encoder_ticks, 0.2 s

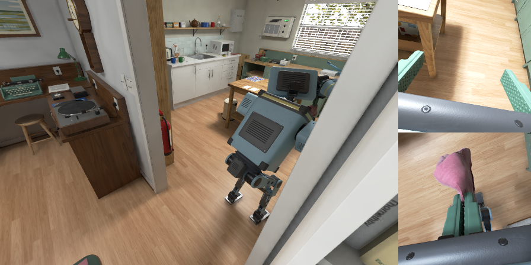R joints 150 4 -89 64 -75 106 -119, 563 -13 1031, 7 -11 -99, 0 -99 11, 3. L joints 89 18 -20 112 12 -105 27, 653 235 989, 83 8 -56, 9 -100 0, 108. Torso joints 282. Base. Camera -972 -530 1604, 47 68 -57, 83 -56 3
3751,2089,1035,2771,1191,3259,694,3,3056,2249,1816,3320,2185,855,2359,108,282,0,0,2048

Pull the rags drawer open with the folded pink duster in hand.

3751,2087,1035,2770,1191,3259,692,0,3056,2249,1817,3321,2185,855,2359,108,282,29,-29,2065
